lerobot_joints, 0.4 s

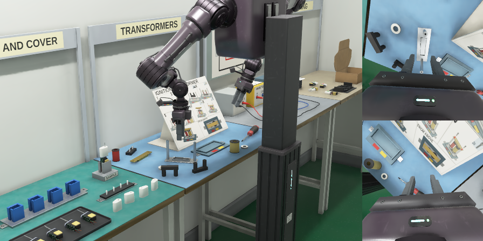R joints -37 96 -25 120 -9 -7 52, 286 -312 162, 26 33 -91, 77 -63 0, 40. L joints 29 43 -72 108 -73 -48 166, 283 138 116, 0 0 -100, 42 -91 0, 43. Torso joints 946. Base. Camera -913 1665 774, 59 -75 -29, -79 -61 -1
{"right_j1.pos": -37.3, "right_j2.pos": 96.3, "right_j3.pos": -25.0, "right_j4.pos": 119.9, "right_j5.pos": -8.7, "right_j6.pos": -6.8, "right_j7.pos": 52.3, "right_grip.pos": 36, "left_j1.pos": 28.7, "left_j2.pos": 42.9, "left_j3.pos": -71.8, "left_j4.pos": 108.4, "left_j5.pos": -73.4, "left_j6.pos": -48.0, "left_j7.pos": 165.7, "left_grip.pos": 39, "t1.pos": 946.3, "forward.pos": 0.0, "left.pos": 0.0, "turn_left.pos": 0.0}

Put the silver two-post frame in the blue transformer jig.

{"right_j1.pos": -37.3, "right_j2.pos": 96.3, "right_j3.pos": -25.0, "right_j4.pos": 119.9, "right_j5.pos": -8.7, "right_j6.pos": -6.8, "right_j7.pos": 52.3, "right_grip.pos": 36, "left_j1.pos": 28.1, "left_j2.pos": 42.9, "left_j3.pos": -72.1, "left_j4.pos": 107.4, "left_j5.pos": -71.0, "left_j6.pos": -48.1, "left_j7.pos": 163.5, "left_grip.pos": 39, "t1.pos": 946.3, "forward.pos": 0.1, "left.pos": 0.0, "turn_left.pos": 0.0}
